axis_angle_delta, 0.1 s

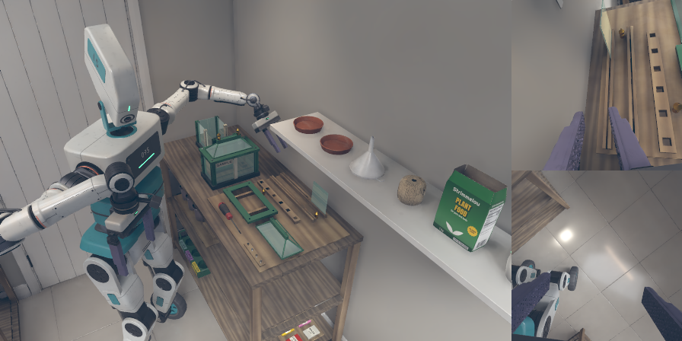R 320 -349 342, 0 0 -100, 0 -100 0, 128. L 485 580 189, 61 -22 -76, -52 -83 -18, 34. Base. Camera 888 -999 1159, -26 79 -56, 95 32 0

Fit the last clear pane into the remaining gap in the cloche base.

left position: 4.7 -3.8 -0.9; rotation: -0.68 -0.33 -0.66 5.3
base: 0.0 0.0 0.0
